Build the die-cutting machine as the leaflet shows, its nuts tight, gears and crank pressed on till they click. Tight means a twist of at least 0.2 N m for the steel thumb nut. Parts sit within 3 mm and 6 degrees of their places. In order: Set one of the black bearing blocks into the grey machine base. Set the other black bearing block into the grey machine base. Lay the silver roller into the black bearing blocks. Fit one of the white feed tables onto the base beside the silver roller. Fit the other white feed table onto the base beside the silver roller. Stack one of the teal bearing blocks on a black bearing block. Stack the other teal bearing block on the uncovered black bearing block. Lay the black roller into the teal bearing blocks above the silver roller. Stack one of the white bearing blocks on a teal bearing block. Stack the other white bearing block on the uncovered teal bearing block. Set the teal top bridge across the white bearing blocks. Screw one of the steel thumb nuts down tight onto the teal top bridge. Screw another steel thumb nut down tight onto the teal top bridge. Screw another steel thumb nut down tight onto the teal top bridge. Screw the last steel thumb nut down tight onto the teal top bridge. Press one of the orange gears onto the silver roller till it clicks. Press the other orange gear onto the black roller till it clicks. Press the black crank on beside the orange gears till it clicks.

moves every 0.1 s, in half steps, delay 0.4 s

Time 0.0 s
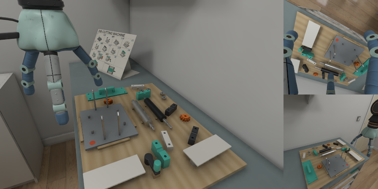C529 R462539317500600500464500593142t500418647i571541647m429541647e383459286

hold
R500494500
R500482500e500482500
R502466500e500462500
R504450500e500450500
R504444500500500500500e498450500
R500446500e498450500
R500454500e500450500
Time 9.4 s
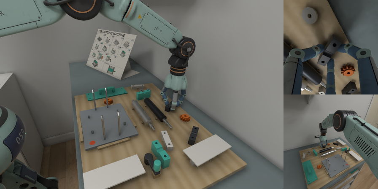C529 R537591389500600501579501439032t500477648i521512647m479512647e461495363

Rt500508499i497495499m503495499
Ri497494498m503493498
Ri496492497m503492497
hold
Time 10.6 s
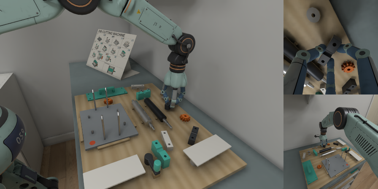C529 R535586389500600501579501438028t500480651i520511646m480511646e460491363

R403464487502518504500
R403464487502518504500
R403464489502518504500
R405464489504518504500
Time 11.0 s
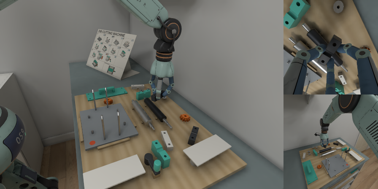C529 R519576387499600502571503430028t500480651i520511646m480511646e449469361

R405464487504518504500
R403466487504518504500
R403472487504518504500
R409484488502518504500
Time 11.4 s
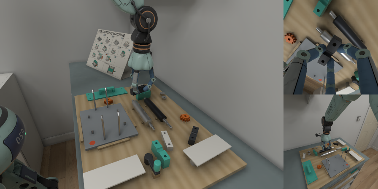C529 R500569385498600504562505422028t500480651i520511646m480511646e435452357

R417496488502516504500
R436504492502512504500
R454506494502510502500
R478506496
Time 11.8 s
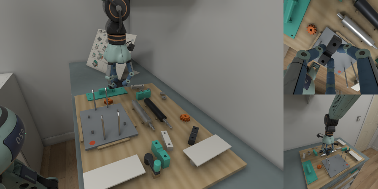C529 R476561382497600508550508414028t500480651i520511646m480511646e420440352

R494502499
R500500500500500502500
hold
hold
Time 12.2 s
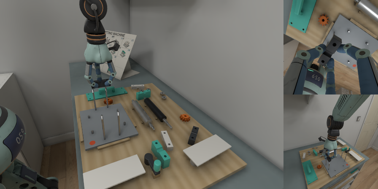C529 R462562380496599509541510409028t500480651i520511646m480511646e411435350

R502504500506498503500
R502508498510498505500
R502508498
R500506500
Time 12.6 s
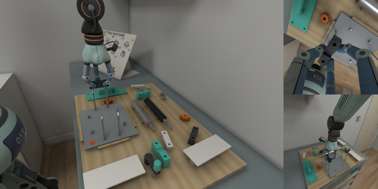C529 R461562380495599510540511409028t500480651i520511646m480511646e411435349

R500506500
R500508500
R500510500
R500510500
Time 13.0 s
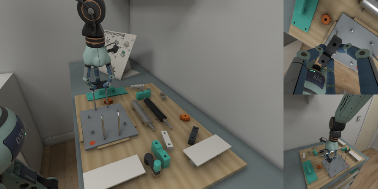C529 R461563380493599514540515410028t500480651i520511646m480511646e413436349

hold
hold
hold
R500520500
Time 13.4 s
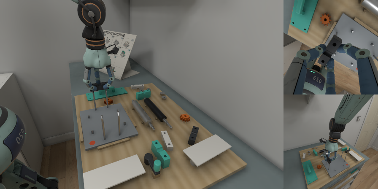C529 R461565380493599514540515410028t500480651i520511646m480511646e414437350

R500544500
R500564500
R500572498
R498570498
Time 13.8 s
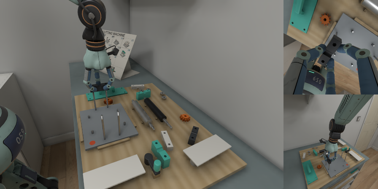C529 R461566380493599514540515410028t500480651i520511646m480511646e414437350

R498558500
R500542500500500498500
R500526500
R498512500
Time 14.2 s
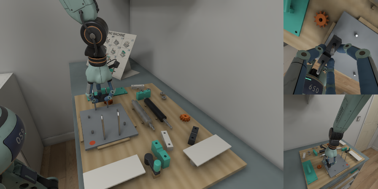C529 R461578380493599514540515410028t500480651i520511646m480511646e423442354

R500504500
hold
hold
R500500500t500507498i500501500m500501500
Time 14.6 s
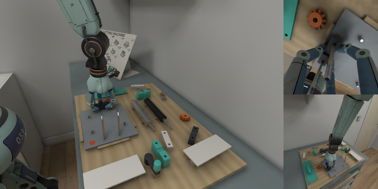C529 R461588380493599514541515410028t500480651i520511646m480511646e430448356

R500498500t500502499i500500501m500501500
Rt500499500i501500500m499500500
R500494500t500496500i503500500m497500500
R500472500t500495500i504502500m495501500
R500444500t500485496i512506500m489506500
R500418500t500490496i508505500m492505500
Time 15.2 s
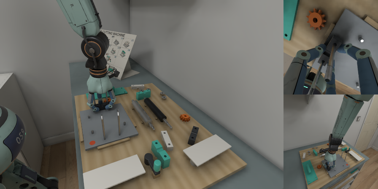C529 R461588380493599514541515410029t500479651i520512647m480513646e430448357

R502402500500496500500t500496497i503502500m497502500
R519414494500476500500t500503498i497498500m503499500
R537440487498456500500i496498500m504498500
R554472483496438500500
